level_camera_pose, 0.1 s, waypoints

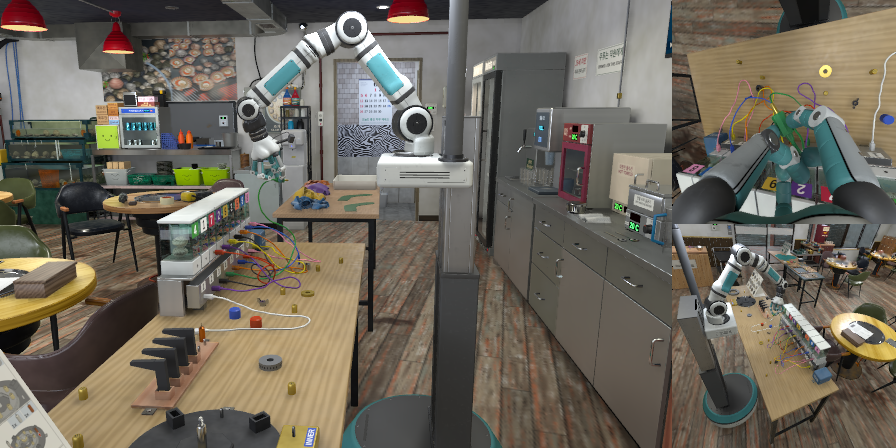R -195 212 1743, 34 91 22, -84 40 -37, 39, tips 0 28 100, 14 -2 144, 16 22 108, -16 22 108, -13 -1 144. Base. Camera 1418, 0 21 98, 100 1 0
R451553686534591522416540463039t500500500i500500500m500500500r500500500l500500500 B500500500

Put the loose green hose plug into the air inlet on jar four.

R448548685526592530421538452039i485502492m500500501l514502491 B501500500
